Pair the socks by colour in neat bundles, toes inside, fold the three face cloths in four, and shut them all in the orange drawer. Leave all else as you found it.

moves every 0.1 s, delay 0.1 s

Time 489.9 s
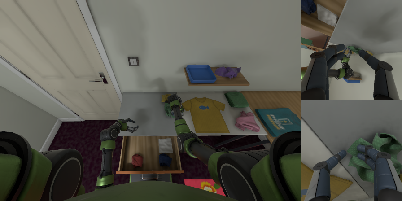C554 R561716363499600500408499540025t500478646i512521646m488521647e551647285 L469687327569567527454513588034t500526646i512475647m488475647e448648211 E500555

R500501499
R500501499
hold
hold
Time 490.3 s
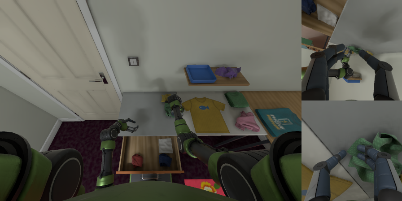C554 R561716363499600500408499540025t500478646i512521646m488521646e551647285 L469687327569567527454513588034t500526646i512475647m488475647e448648211 E500555

Rt500505500i500496500m500496500
Rt500506500m500495500
Ri500496500
Rt500506500i500495500m500495500
Rt500506500m500495500
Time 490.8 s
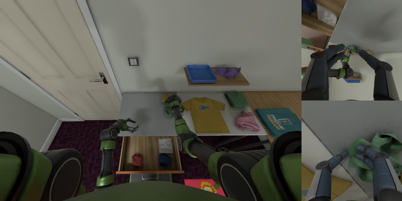C554 R561717363499600500408499540015t500484646i512517646m488516646e551647285 L469687327569567527454513588034t500526646i512475647m488475647e448648211 E500555

R500500499t500506500i500496500m500495500
R500501499t500506500i500495500m500495500
Rt500506500m500495500
R500502499t500506500i500495500m500495500
